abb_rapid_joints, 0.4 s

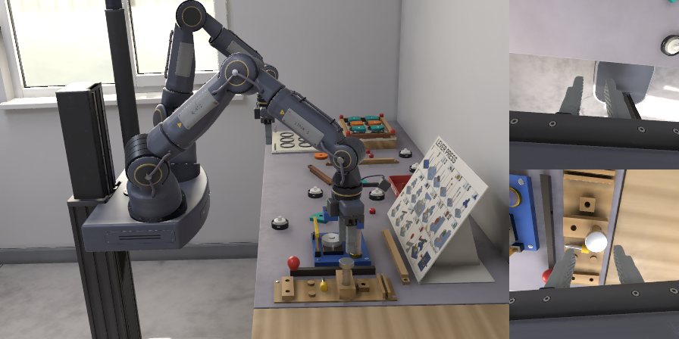R joints -12 52 -45 75 18 57 -37, 556 -337 149, -1 0 -100, 18 -98 0, 50. L joints -53 24 -71 118 4 49 -18, 367 275 227, 0 0 -100, 0 -100 0, 28. Torso joints 578. Base. Camera 406 -1514 772, -5 94 -34, 100 3 -5
T_ROB_R: MoveAbsJ [-12.3,52.3,-45.3,75.2,18.0,57.2,-36.9], vmax, fine, tool0;
T_ROB_R: g_MoveTo 50.1;
T_ROB_L: MoveAbsJ [-53.0,23.6,-70.7,117.7,4.0,48.7,-17.6], vmax, fine, tool0;
T_ROB_L: g_MoveTo 27.9;
Set_torso [578.1];
Set_base [0.0,0.0,0.0];

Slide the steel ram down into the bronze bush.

T_ROB_R: MoveAbsJ [-11.2,53.4,-45.2,75.0,18.9,56.1,-37.2], vmax, fine, tool0;
T_ROB_L: MoveAbsJ [-53.2,23.5,-70.8,117.7,3.9,48.8,-17.4], vmax, fine, tool0;
Set_torso [577.2];
